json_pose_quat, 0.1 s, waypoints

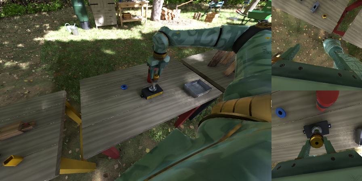R 450 -394 171, -1 0 -100, -19 -98 0, 43. L 332 482 447, 0 0 -100, 0 -100 0, 110. Base. Head -34 49. Camera 154 -45 532, 54 -37 -75, -56 -83 0
{"right": {"position": [0.450, -0.394, 0.171], "rotation": [0.001, 0.995, -0.098, -0.003], "gripper": 0.043}, "left": {"position": [0.332, 0.482, 0.447], "rotation": [0.000, -1.000, 0.000, 0.002], "gripper": 0.110}, "base": [0.000, 0.000, 0.000], "head": [-0.600, 0.851]}

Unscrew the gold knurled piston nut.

{"right": {"position": [0.450, -0.393, 0.170], "rotation": [0.000, 0.995, -0.105, -0.005], "gripper": 0.056}, "left": {"position": [0.332, 0.483, 0.446], "rotation": [0.000, -1.000, 0.000, 0.000]}, "base": [0.000, 0.001, 0.001], "head": [-0.584, 0.851]}
